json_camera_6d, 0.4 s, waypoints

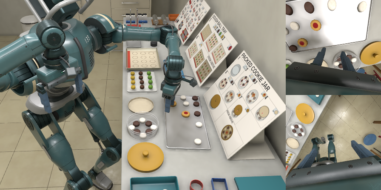R -239 10 796, -1 80 60, -60 48 -64, 110. L 117 48 1143, -5 83 56, -40 49 -77, 48. Base. Camera 821, 1 -80 -60
{"right": {"position": [-0.239, 0.010, 0.796], "rotation": [0.801, 0.370, -0.471, -0.599, 0.476, -0.645], "gripper": 0.110}, "left": {"position": [0.117, 0.048, 1.143], "rotation": [0.915, 0.257, -0.310, -0.400, 0.495, -0.771], "gripper": 0.048}, "base": [0.000, 0.000, 0.000]}

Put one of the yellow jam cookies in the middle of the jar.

{"right": {"position": [-0.239, 0.010, 0.796], "rotation": [0.801, 0.370, -0.471, -0.599, 0.475, -0.645], "gripper": 0.110}, "left": {"position": [0.202, 0.057, 1.207], "rotation": [0.977, 0.139, -0.163, -0.214, 0.586, -0.782], "gripper": 0.048}, "base": [0.000, 0.000, 0.000]}
